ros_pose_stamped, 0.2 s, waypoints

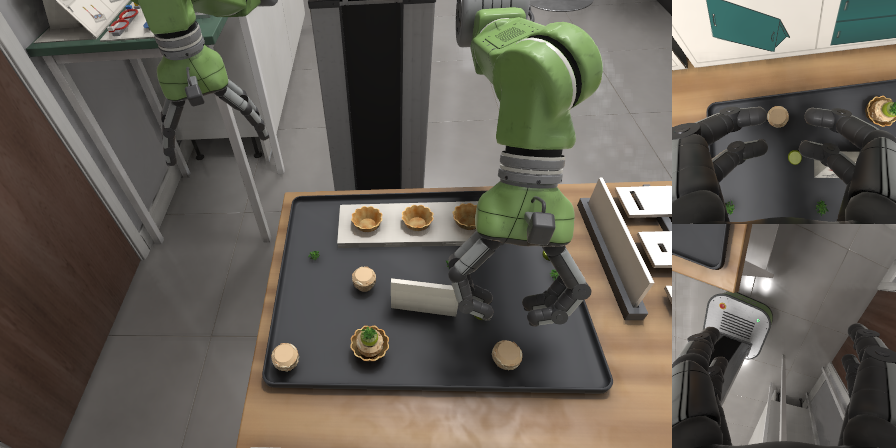R 401 -216 987, 0 0 -100, 42 -91 0, 126, tips 18 -74 147, 18 74 147, -18 74 147, -18 -74 147. L 681 199 957, 54 -6 -84, -10 -100 0, 33, tips 18 26 130, 18 -23 130, -18 -24 130, -18 24 130. Base. Camera 961 86 1413, -66 -15 -73, -12 99 -10
right_pose: {position: {x: 0.4005, y: -0.2163, z: 0.9866}, orientation: {x: -0.976, y: -0.217, z: -0.002, w: 0.001}}
right_gripper: {position: 0.1261}
right_thumb: {thumb_x: 0.0184, thumb_y: -0.0738, thumb_z: 0.1467}
right_index: {index_x: 0.0184, index_y: 0.0736, index_z: 0.1467}
right_middle: {middle_x: -0.0184, middle_y: 0.0736, middle_z: 0.1467}
right_ring: {ring_x: -0.0184, ring_y: -0.0736, ring_z: 0.1467}
left_pose: {position: {x: 0.6814, y: 0.1988, z: 0.9574}, orientation: {x: 0.959, y: -0.047, z: 0.281, w: 0.015}}
left_gripper: {position: 0.0335}
left_thumb: {thumb_x: 0.0184, thumb_y: 0.0260, thumb_z: 0.1303}
left_index: {index_x: 0.0184, index_y: -0.0235, index_z: 0.1296}
left_middle: {middle_x: -0.0184, middle_y: -0.0237, middle_z: 0.1299}
left_ring: {ring_x: -0.0184, ring_y: 0.0236, ring_z: 0.1297}
base: {forward: 0.0000, left: 0.0000, turn_left: 0.000}

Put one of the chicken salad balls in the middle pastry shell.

right_pose: {position: {x: 0.4006, y: -0.2163, z: 0.9865}, orientation: {x: -0.976, y: -0.217, z: -0.002, w: 0.001}}
left_pose: {position: {x: 0.7117, y: 0.2028, z: 0.9417}, orientation: {x: 0.957, y: -0.033, z: 0.288, w: 0.011}}
left_gripper: {position: 0.0351}
left_thumb: {thumb_x: 0.0184, thumb_y: 0.0262, thumb_z: 0.1306}
left_index: {index_x: 0.0184, index_y: -0.0252, index_z: 0.1310}
left_middle: {middle_x: -0.0184, middle_y: -0.0258, middle_z: 0.1308}
left_ring: {ring_x: -0.0184, ring_y: 0.0253, ring_z: 0.1310}
base: {forward: 0.0001, left: -0.0001, turn_left: 0.000}
